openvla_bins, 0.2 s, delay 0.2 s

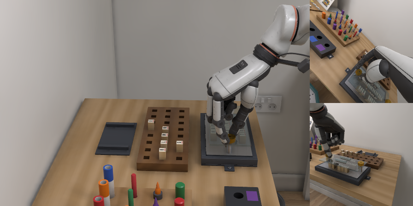R 182 73 1115, 0 90 45, -98 8 -16, 0, tips 5 53 177, 38 82 179, 9 63 102, -14 58 92, -30 57 82. Base. Camera 642, -2 -90 -44

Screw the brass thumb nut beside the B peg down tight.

128 128 128 128 128 128 0 131 127 128 124 130 128 128 128 128 128 128 128 128 128 128 128 128 128
